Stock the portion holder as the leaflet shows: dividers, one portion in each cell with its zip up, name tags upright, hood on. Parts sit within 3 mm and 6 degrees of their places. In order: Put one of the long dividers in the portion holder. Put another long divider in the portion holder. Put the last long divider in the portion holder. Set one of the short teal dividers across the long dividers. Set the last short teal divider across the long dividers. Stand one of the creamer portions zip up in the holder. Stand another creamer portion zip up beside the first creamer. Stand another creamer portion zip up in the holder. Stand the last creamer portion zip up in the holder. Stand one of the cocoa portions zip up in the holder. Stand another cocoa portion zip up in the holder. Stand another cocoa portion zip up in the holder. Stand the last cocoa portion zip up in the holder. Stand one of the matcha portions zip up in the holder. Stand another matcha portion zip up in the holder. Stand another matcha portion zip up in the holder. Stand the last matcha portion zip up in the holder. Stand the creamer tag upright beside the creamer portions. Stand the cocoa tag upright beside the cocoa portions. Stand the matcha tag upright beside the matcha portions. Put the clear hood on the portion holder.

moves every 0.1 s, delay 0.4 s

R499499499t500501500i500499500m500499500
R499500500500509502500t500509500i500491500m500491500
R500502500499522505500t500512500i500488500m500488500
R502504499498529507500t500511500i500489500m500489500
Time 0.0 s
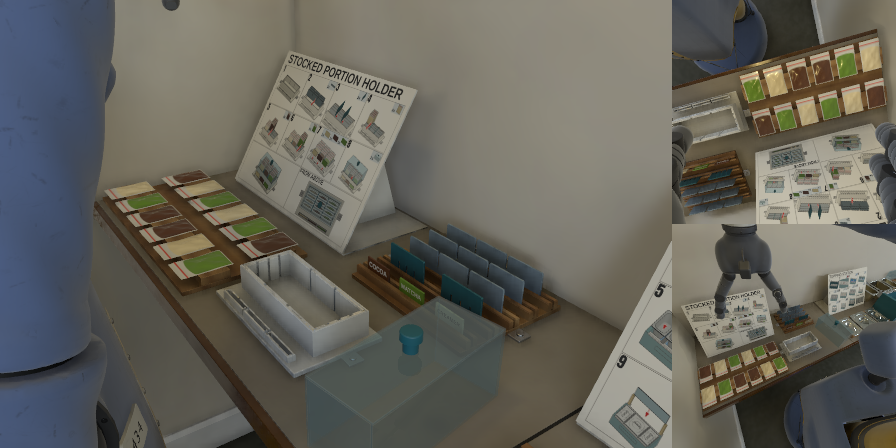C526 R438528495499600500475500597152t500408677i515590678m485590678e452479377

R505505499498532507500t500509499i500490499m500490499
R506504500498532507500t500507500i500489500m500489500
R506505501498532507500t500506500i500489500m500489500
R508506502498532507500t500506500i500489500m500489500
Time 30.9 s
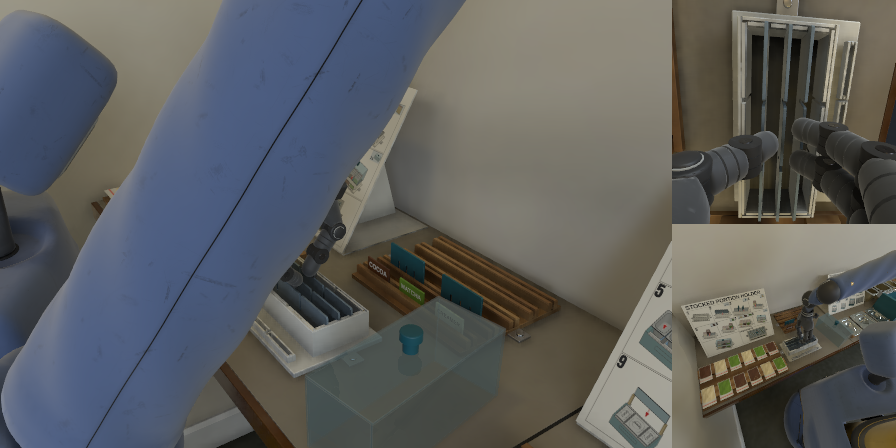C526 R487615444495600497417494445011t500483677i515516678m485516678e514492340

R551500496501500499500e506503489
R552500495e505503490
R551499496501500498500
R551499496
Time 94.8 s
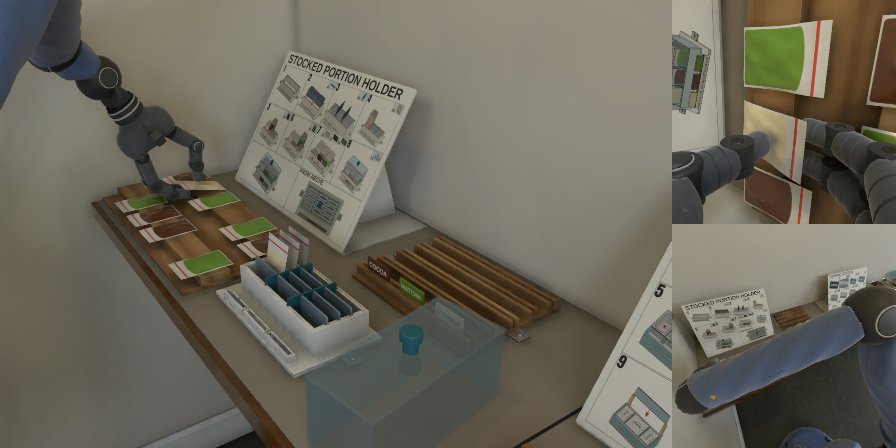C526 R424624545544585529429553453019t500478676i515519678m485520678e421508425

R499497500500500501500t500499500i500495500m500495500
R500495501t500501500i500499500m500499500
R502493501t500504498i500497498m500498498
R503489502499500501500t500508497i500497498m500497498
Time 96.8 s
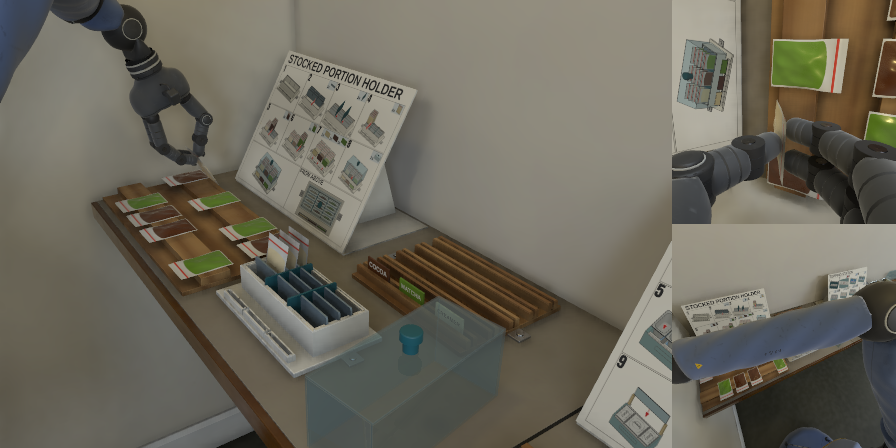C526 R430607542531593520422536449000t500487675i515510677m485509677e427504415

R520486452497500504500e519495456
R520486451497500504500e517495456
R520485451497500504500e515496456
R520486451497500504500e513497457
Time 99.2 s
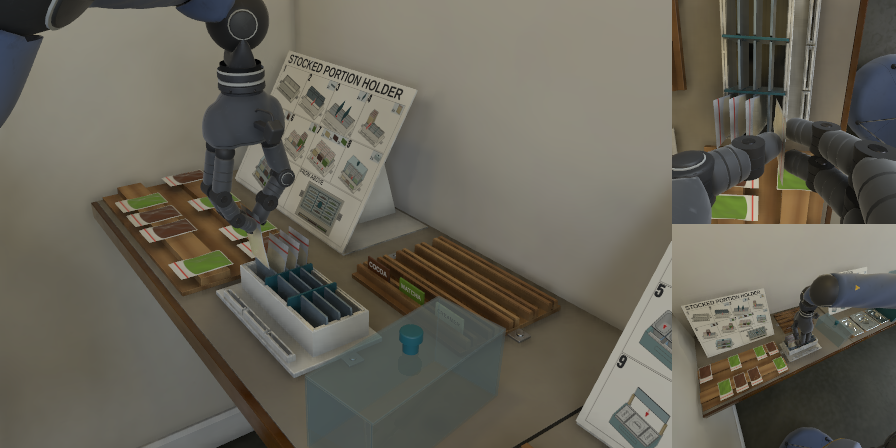C526 R469600452500600502416501445000t500487675i515510677m485509677e455503340

R499520501
R499519501e509508502
R499511501
hold
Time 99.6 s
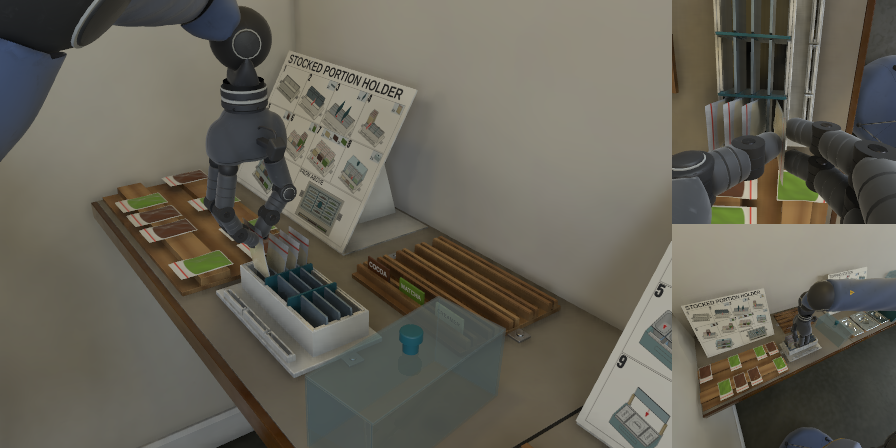C526 R470606452500600502416501445000t500487675i515510677m485509677e459507340

hold
R499499500
Rt500504499i500498500m500498500
R498499500t500501500i500499500m500499500
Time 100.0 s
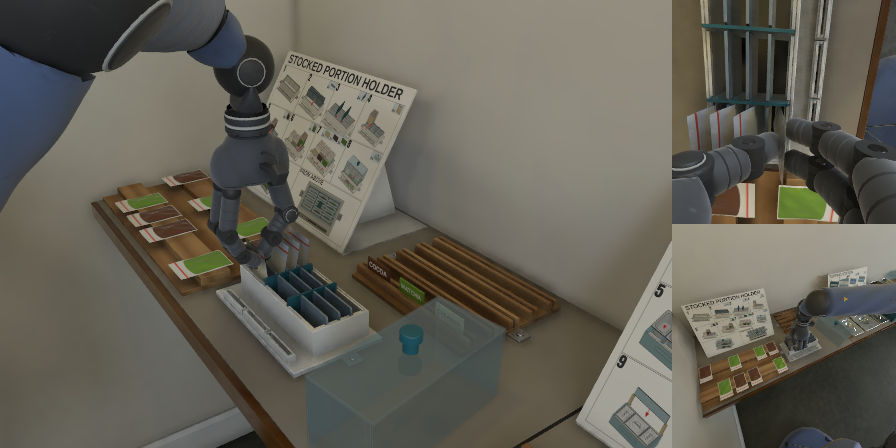C526 R470613452500600501416501445000t500487675i515510677m485509677e461508341

R498498500501500498500t500499500i500501500m500501500
R498492500506500488500t500498500i500502500m500502500
R499485502512500478500t500498500i500503500m500503500
R502484504514500476500i500502500m500502500
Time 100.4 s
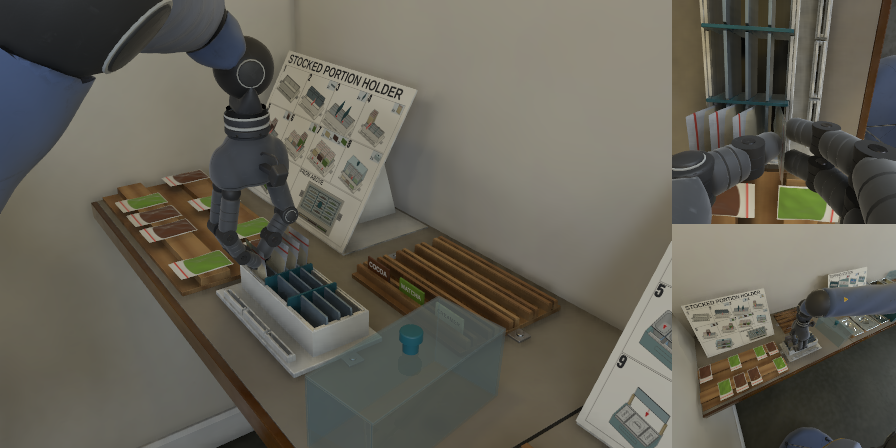C526 R470613452500600502416501445000t500487675i515510677m485510677e461509340

R507490506513500480500i500503500m500504500e492496481
R508496507508500489500t500499500i500503500
R505497504t500498501i500503501m500504501
Ri500503501
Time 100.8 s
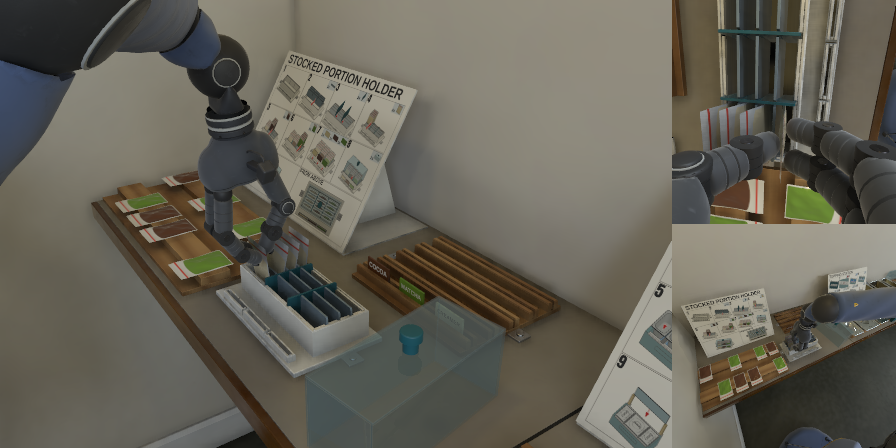C526 R471609453521597513419525447005t500485676i515512677m485512677e457506332

R499495501499500501500
R500488501495500507500
R498482504491500514500t500496500i500504500m500504500
R485487516491500514500t500487500i500512500m500512500
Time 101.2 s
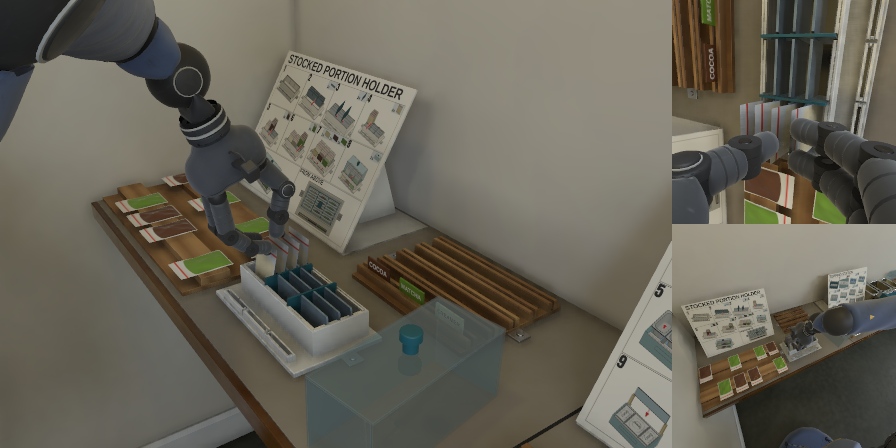C526 R474608455533592522423540450010t500483676i515515678m485516678e456505330

R471495529493500510500t500480500i500520500m500520500e495493542
R464501534495500506500t500475500i500526500m500526500e494493544
R463504533496500505500t500476500i500526500m500525500e497497541
R466508530t500483500e500501536
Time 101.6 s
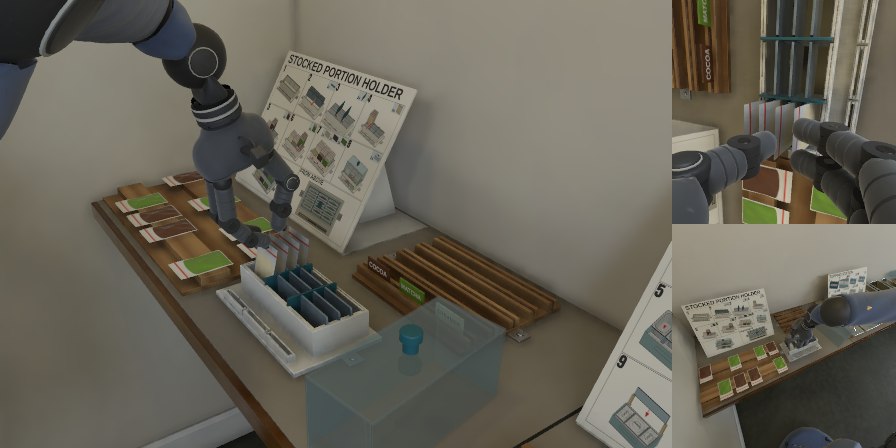C526 R473603456521597514419525447015t500480677i515518678m485518678e456504337

R467511529499499502500e501503533
R467513529499499502500i500503500m500504500e501505533
R467513530499500502500e500505534
R468513530500500502500e499506534
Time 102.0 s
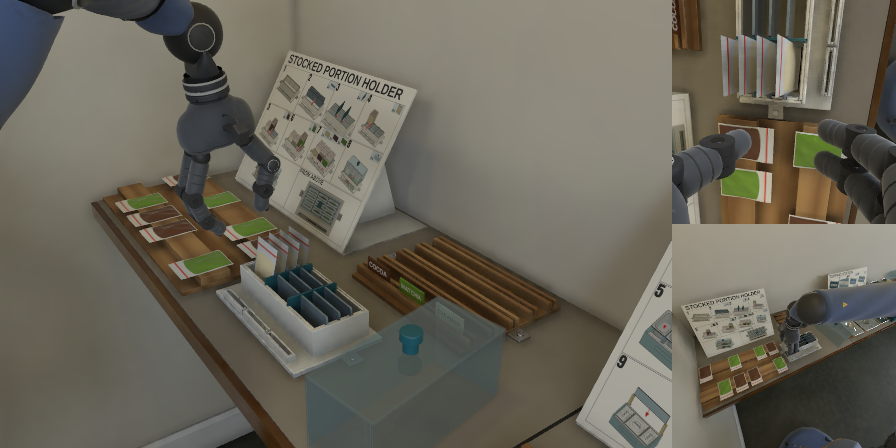C526 R458604470512599507417514446071t500453677i515546678m485545678e453501355

R467513529500500502500e499506534
R467513528
R467512529500500501500
R468513529499500502500
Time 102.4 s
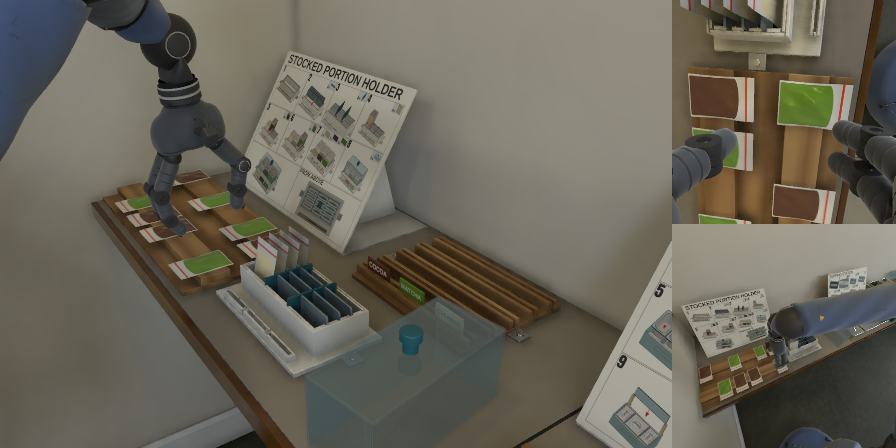C526 R444610483509599505417511445082t500447677i515551678m485551678e451503371

R470512527
R481507517e496505520
R493501506e499502505
Re502501499
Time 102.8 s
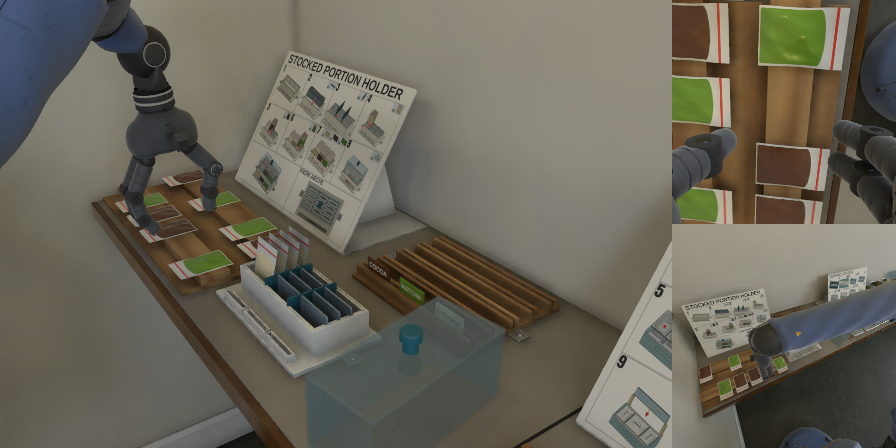C526 R430616495508600504417509446082t500447677i515551678m485551678e449505387

R499499499
R499501500
R498507500500500501500
R497513499
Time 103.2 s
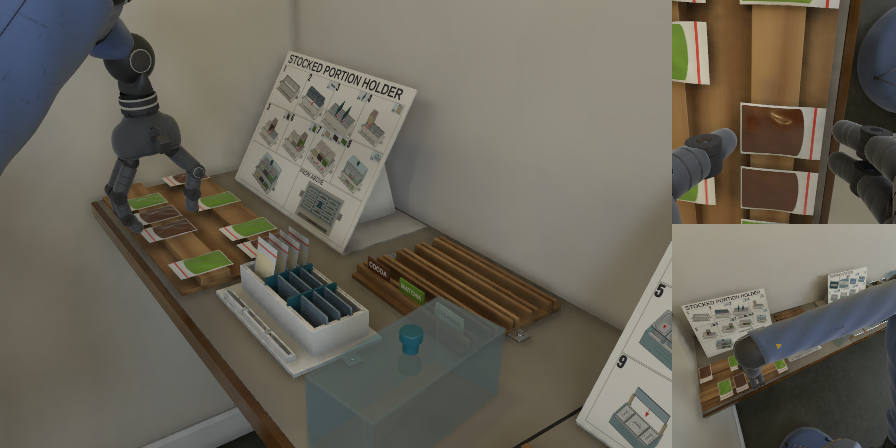C526 R423619501507600504417508445082t500447677i515551678m485551678e447506392

R497514499
R498511500
R499506500500499500500
R499503500
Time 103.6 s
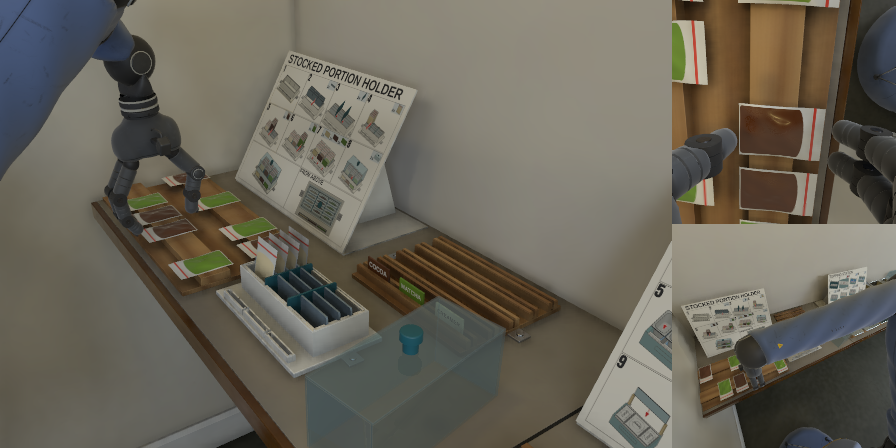C526 R423621501506600504417507445082t500447677i515551678m485551678e449508393

R499501501t500504500i500497500m500497500
R500501502t500506500i500496500m500496500
R501500502
R501500501t500506500i500496500m500496500
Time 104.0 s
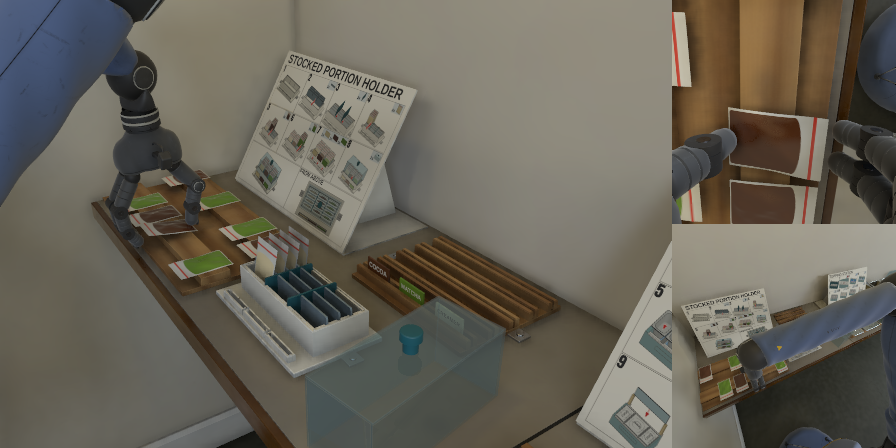C526 R423626500505600504417507445083t500446677i515551678m485551678e451510394

R501499501500500499500t500506499i500496499m500496499
R501499502t500506499m500496499
R501499502501500499500t500506500i500496500m500496500
R501499501501500498500t500506500i500496500m500496500
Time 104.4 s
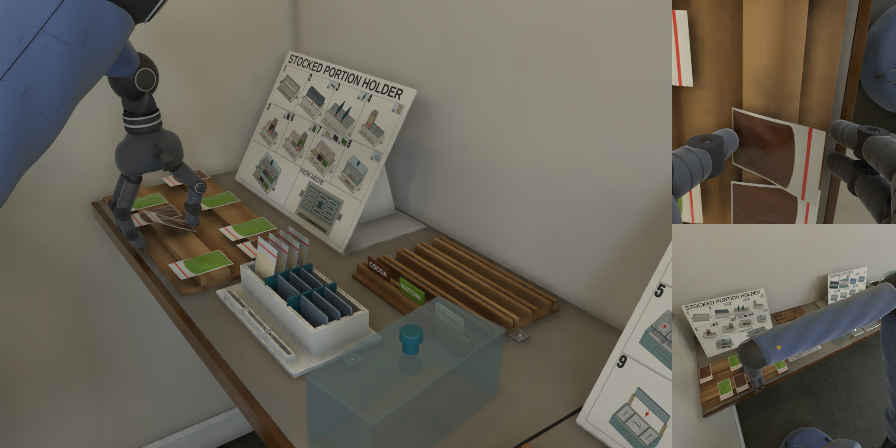C526 R424626501505600504417507445076t500450677i515548678m485548678e451510394

R501498501502500497500t500505500i500496500m500496500
R499498501503500495500t500505500i500496500m500496500e494494498
R496495498508500488500t500505500i500496500m500496500
R492492496512500482500t500505500i500495500m500495500
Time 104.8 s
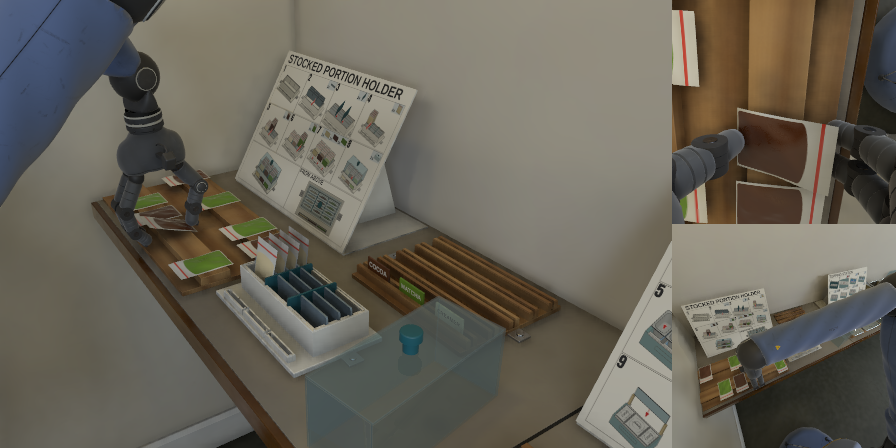C526 R425626502507600505417509445066t500455676i515544678m485544678e450510394

R490492495512500481500t500502500i500498500m500498500
R490494495511501482500t500504500i500492500m500495500
R492497496510501484500t500504500i500496500e473483504
R493498496508500487500t500508500i500492500m500492500e476486505
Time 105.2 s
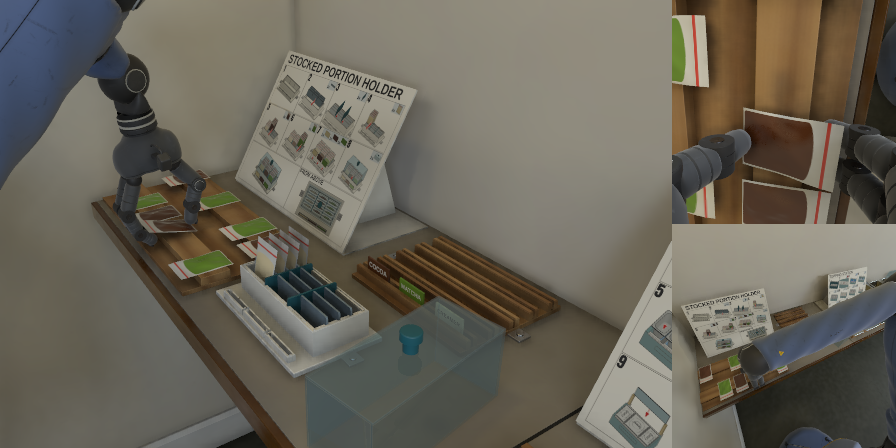C526 R425625501520597514419524446056t500461676i515539678m485539678e445504392

R495499497505500493500t500504500i500496500m500496500e486493504
R496501498t500504500i500492500m500492500
R497502499500500499500t500504500i500496500m500496500
R496501499t500508500i500492500m500492500
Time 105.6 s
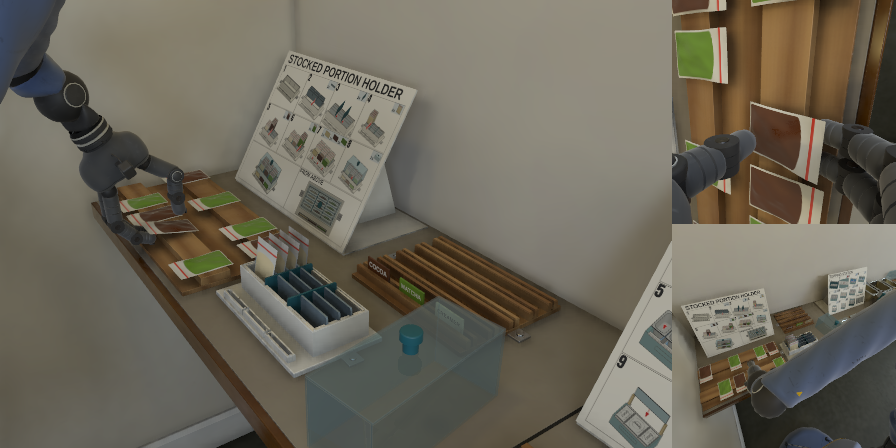C526 R422623500543586529428552453046t500466676i515533678m485534678e433497393

R495500499t500504500i500496500m500496500
R496501498t500504500i500496500m500496500
R497501498t500504500i500496500m500496500
R497501499i500496500m500496500
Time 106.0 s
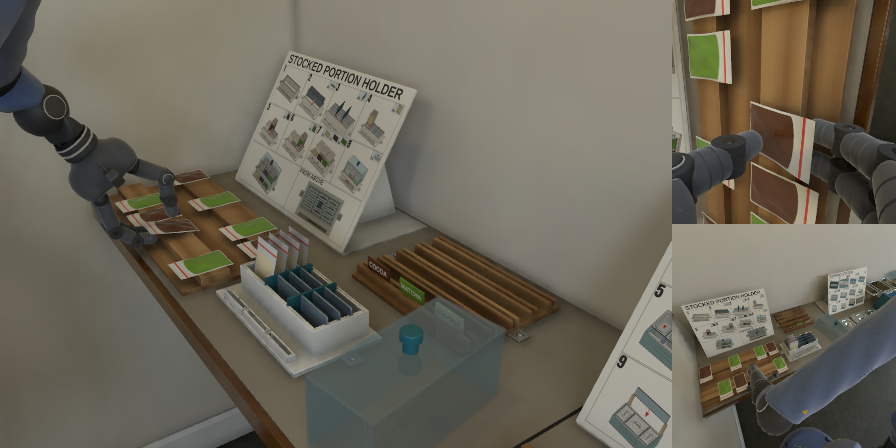C526 R421623499547583531431556455033t500471676i515527678m485527678e431496394

R496501499t500504500i500496500m500496500
R496501499t500504500i500496500m500496500
Rt500504500i500496500m500496500
R498498500t500504500i500496500m500496500
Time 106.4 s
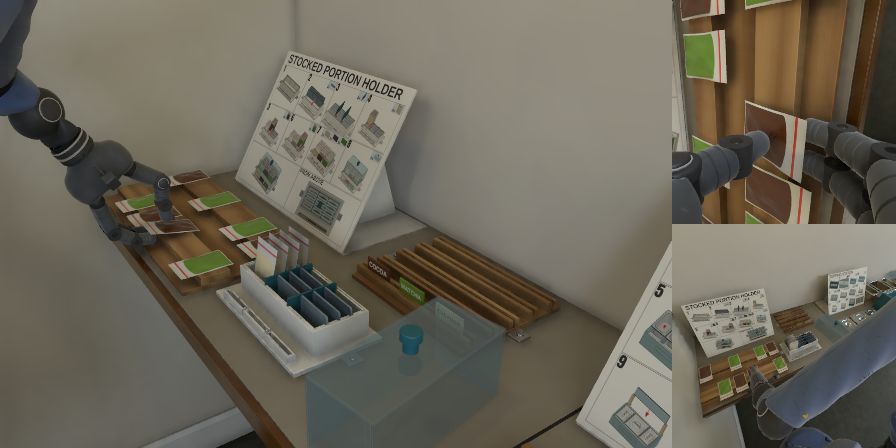C526 R420624498547583531431556455022t500477676i515521678m485522678e431496394

R499497500500500501500t500504500i500496500m500496500
R499497500t500504500i500495500m500496500
R500495501499500501500t500499500i500499500m500495500
R500493502t500502499i500499499m500499499
